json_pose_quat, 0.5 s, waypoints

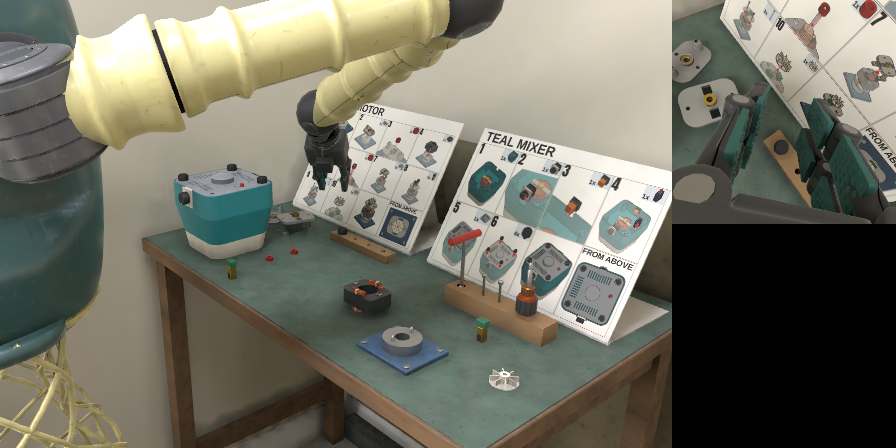R 765 115 947, 51 43 -75, 65 -76 0, 37. Camera -146 -1010 1383, 59 73 -35, 78 -63 0
{"arm": {"position": [0.765, 0.115, 0.947], "rotation": [0.124, -0.877, -0.322, -0.334], "gripper": 0.037}}

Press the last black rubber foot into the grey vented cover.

{"arm": {"position": [0.782, 0.103, 0.885], "rotation": [0.124, -0.876, -0.325, -0.334]}}
